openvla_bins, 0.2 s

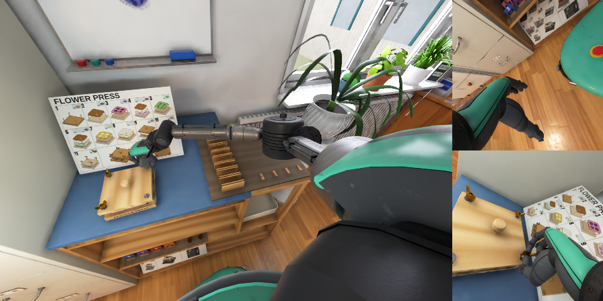R -311 57 627, -14 63 76, -97 -24 2, 2, tips 20 34 106, 20 57 108, 6 45 62, -10 43 56, -22 42 51. L -358 818 458, -1 92 39, 53 33 -78, 96, tips 15 12 123, 21 -106 124, 4 -106 125, -13 -107 122, -28 -104 102. Base. Head -33 43. Camera 1367, 3 -70 -72

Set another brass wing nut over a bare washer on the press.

127 129 128 128 128 128 0 128 128 128 128 128 128 128 128 128 128 128 128 128 128 128 128 128 128 128 128 128 255 128 128 128 128 128 128 128 128 128 128 128 128 128 128 128 128 128 128 128 128
